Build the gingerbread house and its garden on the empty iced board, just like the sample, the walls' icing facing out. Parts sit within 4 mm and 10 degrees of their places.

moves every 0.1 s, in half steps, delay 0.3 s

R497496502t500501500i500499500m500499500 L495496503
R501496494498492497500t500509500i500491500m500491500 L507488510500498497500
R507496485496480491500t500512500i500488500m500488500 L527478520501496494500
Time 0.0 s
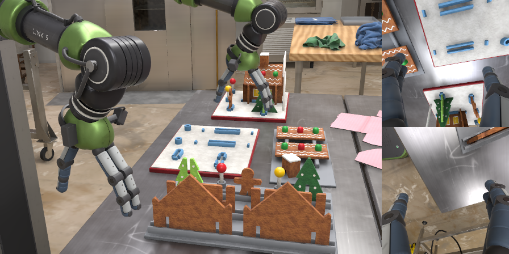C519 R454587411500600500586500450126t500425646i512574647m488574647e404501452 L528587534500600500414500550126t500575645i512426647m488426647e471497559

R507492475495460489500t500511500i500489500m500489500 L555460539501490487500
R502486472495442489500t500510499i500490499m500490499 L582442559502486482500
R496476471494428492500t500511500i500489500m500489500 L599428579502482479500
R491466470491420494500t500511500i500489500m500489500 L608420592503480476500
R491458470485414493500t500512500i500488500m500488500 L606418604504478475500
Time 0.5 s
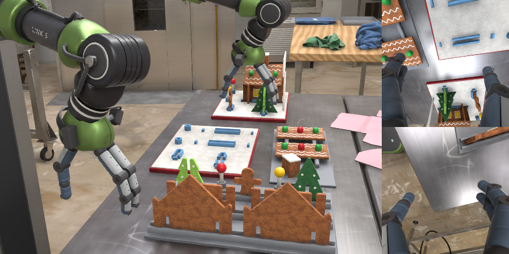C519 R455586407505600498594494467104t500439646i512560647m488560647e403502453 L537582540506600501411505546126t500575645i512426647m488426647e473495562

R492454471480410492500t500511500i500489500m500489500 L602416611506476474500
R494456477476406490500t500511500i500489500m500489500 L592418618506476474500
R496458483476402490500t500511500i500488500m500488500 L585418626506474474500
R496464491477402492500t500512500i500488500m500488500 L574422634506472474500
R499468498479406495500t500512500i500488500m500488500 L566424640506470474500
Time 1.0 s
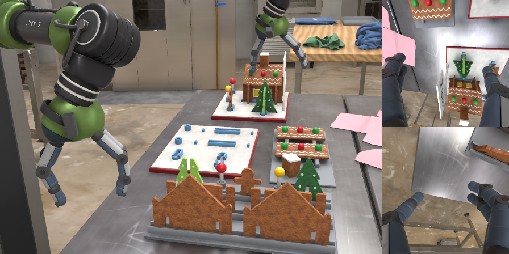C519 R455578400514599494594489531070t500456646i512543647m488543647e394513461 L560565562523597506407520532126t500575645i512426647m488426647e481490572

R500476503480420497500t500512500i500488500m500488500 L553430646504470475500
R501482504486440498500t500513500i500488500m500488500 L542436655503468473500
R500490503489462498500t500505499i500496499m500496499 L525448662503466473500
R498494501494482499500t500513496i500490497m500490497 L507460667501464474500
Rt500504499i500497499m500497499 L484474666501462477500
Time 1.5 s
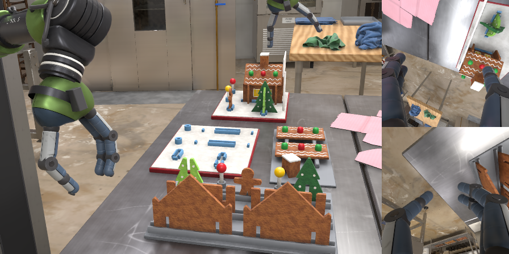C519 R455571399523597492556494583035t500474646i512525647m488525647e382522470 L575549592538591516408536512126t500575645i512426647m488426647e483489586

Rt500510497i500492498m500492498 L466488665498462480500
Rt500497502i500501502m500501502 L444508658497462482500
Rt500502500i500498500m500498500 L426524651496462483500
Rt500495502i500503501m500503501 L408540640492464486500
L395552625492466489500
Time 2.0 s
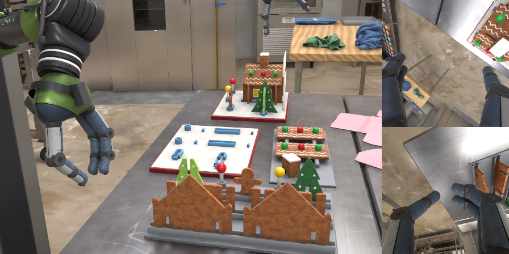C519 R455571400523597492549496587016t500484643i512517645m488517645e381523471 L572544628547584527415551487126t500575645i512426647m488426647e476498602

Ri500502501m500502501 L383564608490468493500
L376572594488470494500
R497500500 L368578580488470497500
L362580569489472498500
L359584557488474501500
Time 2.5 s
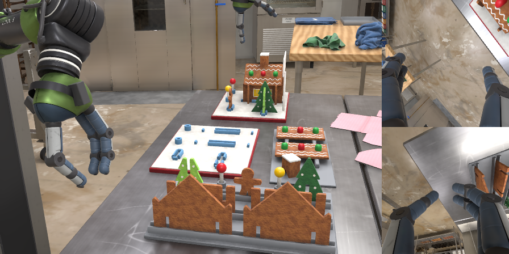C519 R455571400524597492549496587024t500479645i512520647m488520647e381523471 L550556655545583533426556463126t500575645i512426647m488426647e458512611

L355586548488476501500
L352586537488478501500
L349586527490478503500
L350586517489480505500
L348586508490482507500
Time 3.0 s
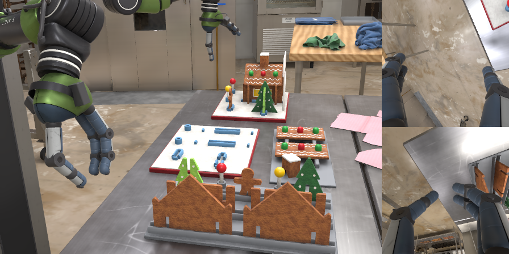C519 R455571400523597492549496587024t500479645i512520647m488520647e381523471 L520575667539585534435552445126t500575645i512426647m488426647e436524611

L348584501490484507500
L348582494491484509500
L352578486494486509500
L361572481494490509500
L384558479496494508500
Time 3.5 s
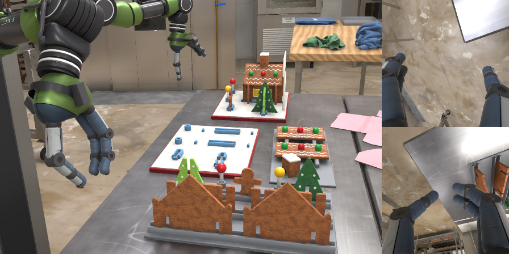C519 R455571400523597492549496587024t500479645i512520647m488520647e381523471 L487593669531590532441544433126t500575645i512426647m488426647e418530603

L414542483497496507500
L447526488499498506500
L474512494
hold
hold
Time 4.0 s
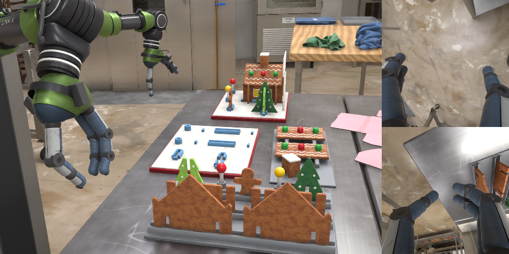C519 R455571399524597492549496587024t500479645i512520647m488520647e381523471 L464605665525592530442539428126t500575645i512426647m488426647e407532594

hold
hold
R496498501
L496498501
R496498501
R496498501
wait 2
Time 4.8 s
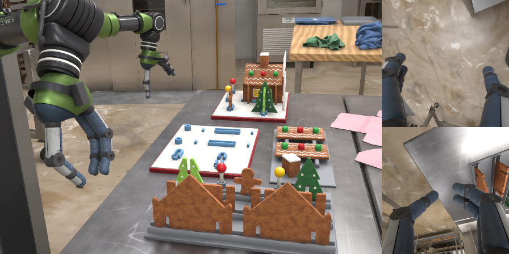C519 R455571400524597492549496587024t500479645i512520647m488520647e381523471 L463606664524592530442539428126t500575645i512426647m488426647e407532594

hold
B503501503
B512503512
B525506524
B536508535
B544511543
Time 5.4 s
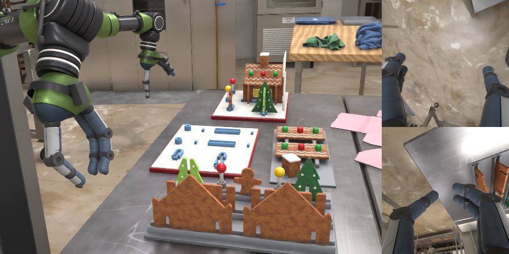C519 R456571400524597492549495587024t500479645i512520647m488520647e384523471 L463606665524592530443539428126t500575645i512426647m488426647e408532594

B549513548
B551513549
B549512548
B543511543
B535510535
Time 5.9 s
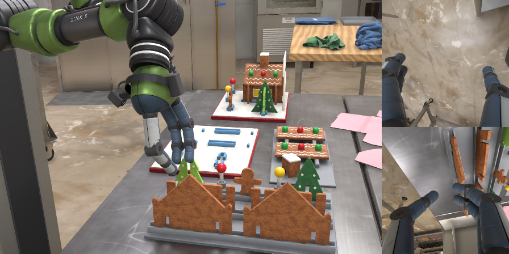C519 R499571410524597495535495593024t500479645i512520647m488520647e420523470 L467606673519592534454539420126t500575645i512426647m488426647e424532595

B524506524
B512503512
hold
hold
hold
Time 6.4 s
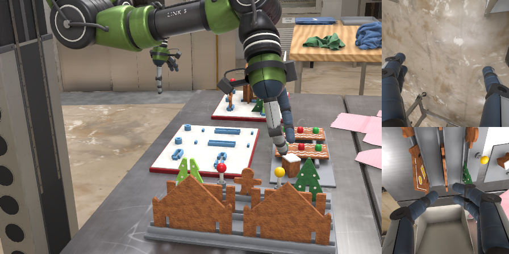C519 R536571425524597498523496597024t500479645i512520647m488520647e444523473 L470606682515592536464539415126t500575645i512426647m488426647e435532598

hold
hold
hold
hold
hold
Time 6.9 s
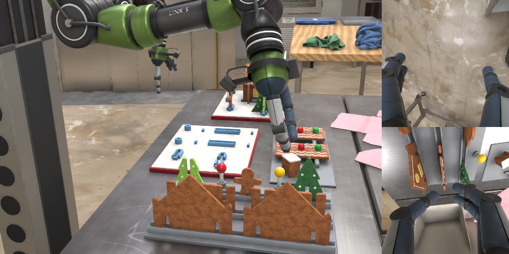C519 R534571425525597499523495597024t500479645i512520647m488520647e444523473 L469606681515592536464539415126t500575645i512426647m488426647e435532598

hold
hold
hold
hold
R500520500
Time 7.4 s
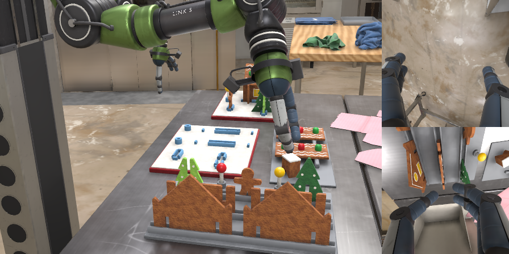C519 R535571425525597498523496597024t500479645i512520647m488520647e444523473 L469606682515592536464539415126t500575645i512426647m488426647e435532598

R501542497
R501568496
R501580496
R501576496
R501560496
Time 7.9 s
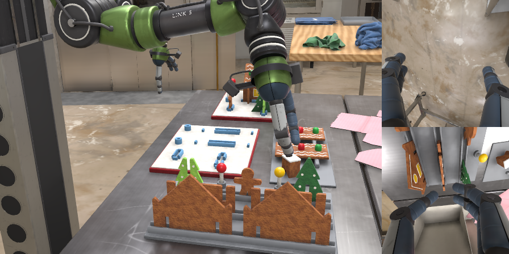C519 R535575425525597499523496597024t500479645i512520647m488520647e445523473 L470606682515592536464539415126t500575645i512426647m488426647e435532598

R499534498
hold
hold
hold
hold
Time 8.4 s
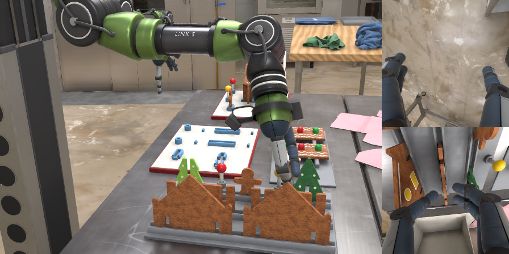C519 R536588424525597499523495597024t500479645i512520647m488520647e446522472 L469606682515592536464539415126t500575645i512426647m488426647e435532598

R497518499t500504500i500495500m500495500
R497536499502500499500
R497544499t500505500i500495500m500495500
R497538499t500505500i500495500m500495500
R497524499t500505500i500495500m500495500
Rt500505500i500495500m500495500
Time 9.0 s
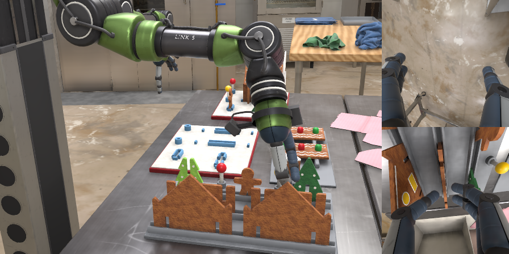C519 R536592424525597499523495597017t500482645i512517647m488517647e447522472 L469606682515592536464539415126t500575645i512426647m488426647e435532598

Rt500505500i500494500m500494500
Rt500505500i500494500m500494500
Rt500500501i500494500m500494500
Rt500503498i500497498m500497498
Rt500507496i500495497m500495497
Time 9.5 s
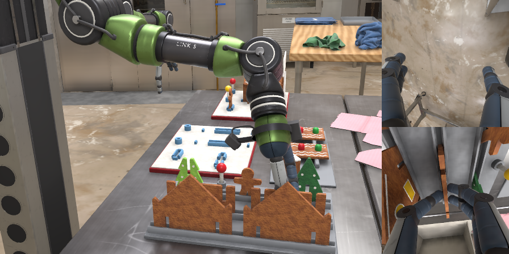C519 R536596424525597499523495597004t500489646i512510647m488510647e447521471 L469606682515592536464539415126t500575645i512426647m488426647e435532598

Rt500512494i500494496m500494496
Ri500493497m500493497
hold
Ri500492497m500492497
hold
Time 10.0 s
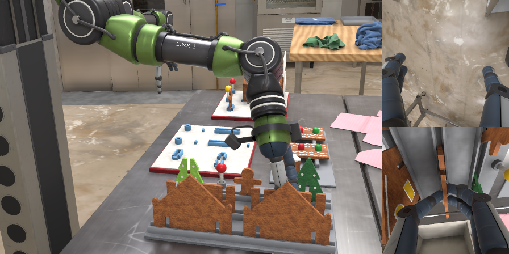C519 R536596424525597499523495597001t500490645i512509646m488509647e447521471 L469606682515592536464539415126t500575645i512426647m488426647e435532598

R498486501
R498460501
R495434510498510494500
R490414527495526487500
R485406548492544477500
R480408562494558470500
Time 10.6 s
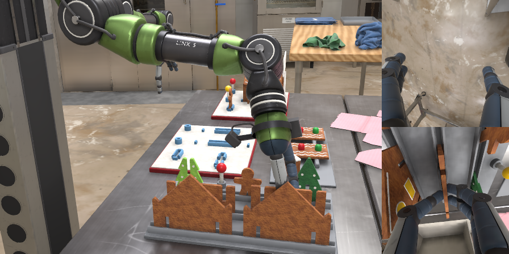C519 R536593424525597499523495597001t500490645i512509647m488509647e446522472 L469606682515592536464539415126t500575645i512426647m488426647e435532598

R478426569497566467500
R480454569501566466500
R481478566505564466500
R482494564509562467500
R482500562512558468500
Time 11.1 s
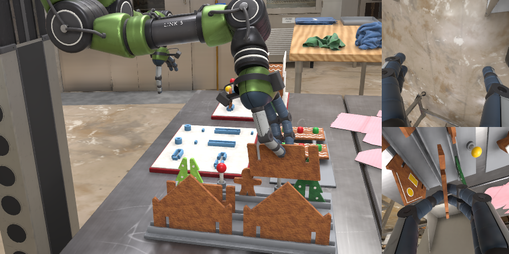C519 R533575435540590484555491583001t500490645i512509647m488509647e436527480 L469606682515592536464539415126t500575645i512426647m488426647e435532598

R483502559516556469500
R483500559518554468500
R482502557522552467500
R481502560525552468500
R482504562530552466500
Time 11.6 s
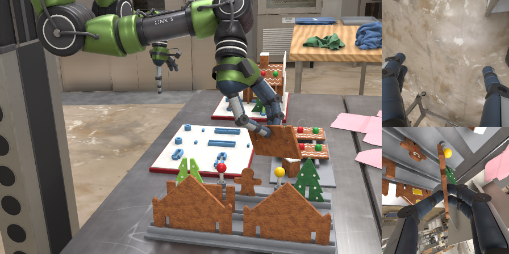C519 R530573448550581470581469550001t500490645i512509647m488509647e430529484 L470606682515592536464539415126t500575645i512426647m488426647e435532598

R481506566535556468500
R480508571543558472500
R479512573550560478500
R480514575553560483500
R481518577556562491500
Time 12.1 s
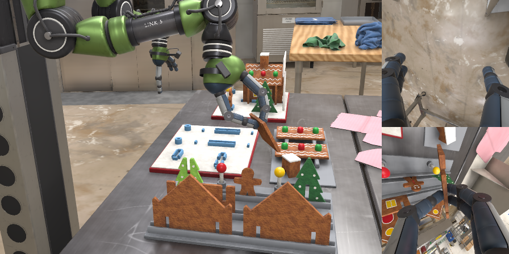C519 R526574462556575464582443507001t500490645i512509647m488509647e423531486 L469606682515592536464539415126t500575645i512426647m488426647e435532598

R482518574558562501500
R483520572555560510500
R486520569552560520500
R486520569547560526500
R487518566543560531500
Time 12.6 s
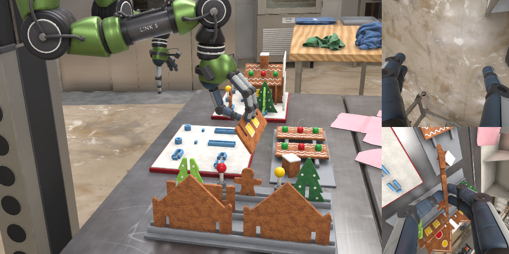C519 R522578478546584471567446449001t500490645i512509647m488509647e422531486 L469606682515592536464539415126t500575645i512426647m488426647e435532598

R485518567538562535500
R485520567534564537500
R486520569529568539500
R485522571522572539500
R485522571516572539500
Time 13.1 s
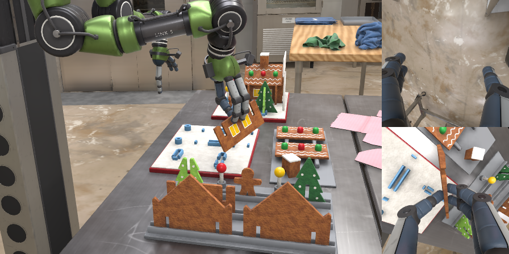C519 R518583493517598485542480411001t500490645i512509647m488509647e431529487 L470606682515592536464539415126t500575645i512426647m488426647e435532598

R484522567509570537500
R487518558504560530500
R488514545500546523500
R491510529501530515500
hold
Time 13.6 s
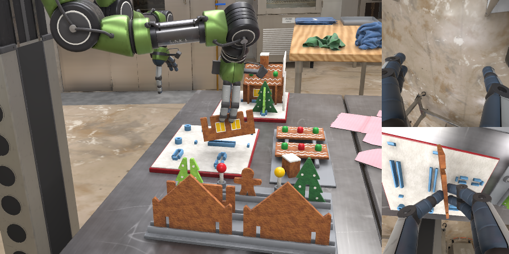C519 R515588509483599498494497400001t500490645i512509647m488509647e437527488 L469606682515592536464539415126t500575645i512426647m488426647e435532598

R497500503501506502500
hold
hold
hold
hold
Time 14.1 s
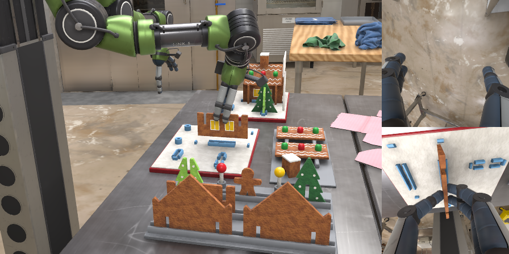C519 R514590514475597502477495403001t500490645i512509647m488509647e438527489 L469606682515592536464539415126t500575645i512426647m488426647e435532598

hold
R499500496
hold
hold
R497498499
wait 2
R496506499494498500500
R494512500487496500500t500509496i500492496m500492496
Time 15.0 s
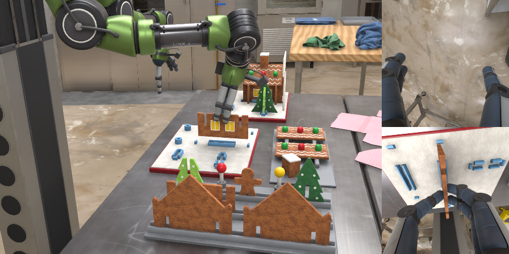C519 R514590514475597501477495403001t500490645i512509647m488509647e438527489 L469606682515592536464539415126t500575645i512426647m488426647e435532598

R494518500
R496520499494498500500
R496520499
R497518499
R497514499
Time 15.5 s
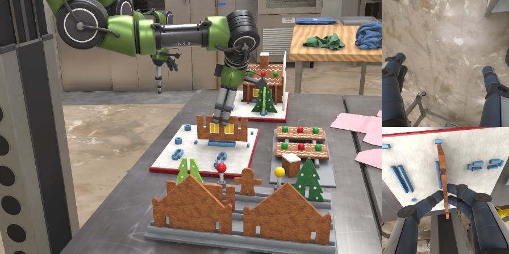C519 R513592514474597496478490403001t500490645i512508646m488508646e438527490 L469606682515592536464539415126t500575645i512426647m488426647e435532598

hold
hold
hold
R497498499t500504498i500496498m500496498
Rt500499500i500499500m500499500
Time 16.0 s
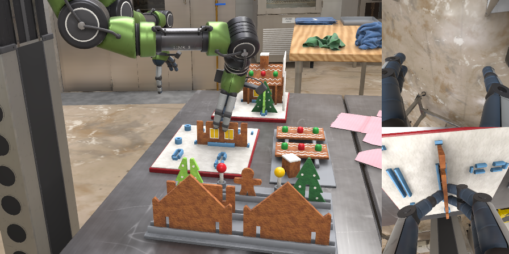C519 R513595514474597495478490403002t500490645i512509646m488509646e439526490 L469606682515592536464539415126t500575645i512426647m488426647e435532598

Rt500498500i500501500m500501500
Rt500498500i500503500m500503500
Rt500497500i500504500m500504500
R497494499t500501500i500501500m500501500
R497472499t500493500i500508500m500508500
R495450491t500493500
R488448453499500496500i500507500m500507500
R478462408499500492500t500496500
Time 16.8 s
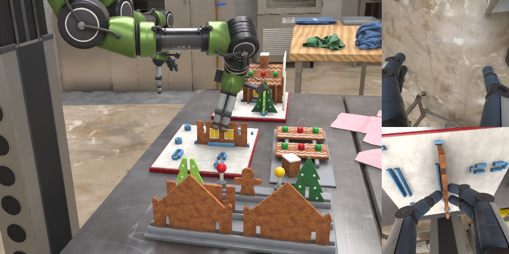C519 R513595514474597495478490403008t500487645i512512646m488512646e438527490 L469606682515592536464539415126t500575645i512426647m488426647e435532598

R469480371500500489500
R466490355500500487500
R464494351500502487500t500499501
R465494349498500488500
R466496349498500488500
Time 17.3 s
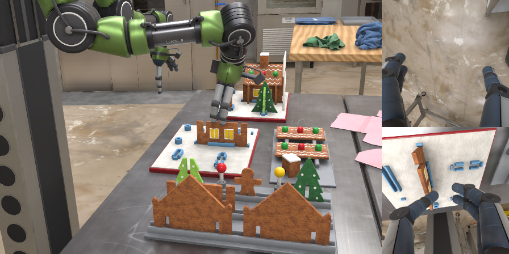C519 R510587499479598496478491403023t500479645i512520646m488519646e430529485 L469606682515592536464539415126t500575645i512426647m488426647e435532598

R465498349498500488500
R466500351498500488500
R466502351498500488500
R467506353498500488500
R470510360498500488500
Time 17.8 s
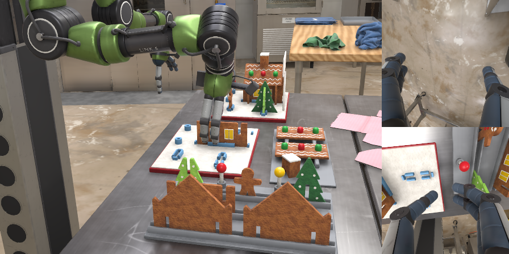C519 R504586466489599496476494403024t500478646i512520647m488520646e424530480 L469606682515592536464539415126t500575645i512426647m488426647e435532598

R474510386499500490500
R479508418497500492500
R488504453
hold
R498500494
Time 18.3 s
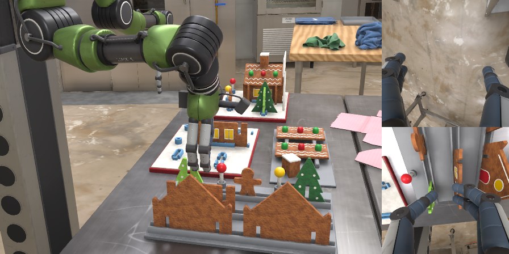C519 R498588438498600496476496403024t500478646i512520647m488520646e425529473 L469606682515592536464539415126t500575645i512426647m488426647e435532598

hold
hold
hold
hold
hold
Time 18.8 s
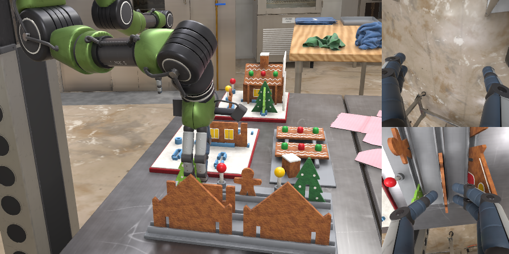C519 R498588433499600495476495403024t500478646i512520647m488520646e426529472 L469606682515592536464539415126t500575645i512426647m488426647e435532598

R499500503
hold
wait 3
R496518499t500506500i500495500m500495500
R496538499
R494546500t500506500i500495500
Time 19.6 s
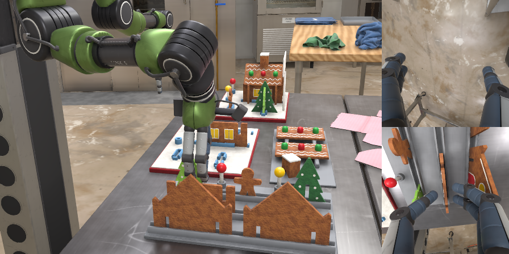C519 R498588434499600495476495403024t500478646i512520647m488520646e426529472 L469606682515592536464539415126t500575645i512426647m488426647e435532598

R496540499t500506500i500495500m500495500
R497524499t500506500i500495500m500495500
R498512501t500506500i500495500m500495500
Rt500506500i500495500m500495500
Rt500506500i500495500m500495500
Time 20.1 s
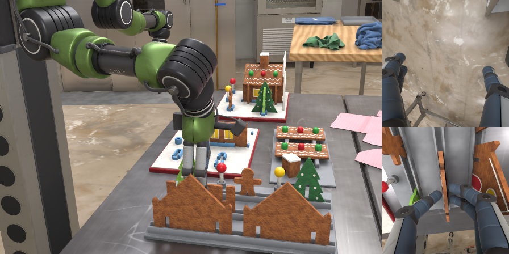C519 R497596434499600495476495403008t500487646i512513647m488513647e426529472 L469606682515592536464539415126t500575645i512426647m488426647e435532598

Rt500503498i500498499m500499499
Rt500506496i500495497m500496497
Rt500510494i500492496m500493496
Rt500511495m500492497
hold
hold
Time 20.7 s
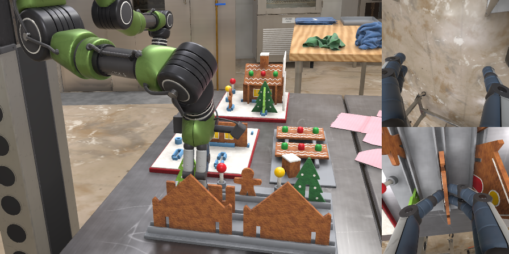C519 R497596434499600495476495403002t500491645i512510646m488510646e426529472 L469606682515592536464539415126t500575645i512426647m488426647e435532598

R497472499i500492497m500492497
R499442503
R502412518497500492500
R506396540493500486500
R511384566490500478500
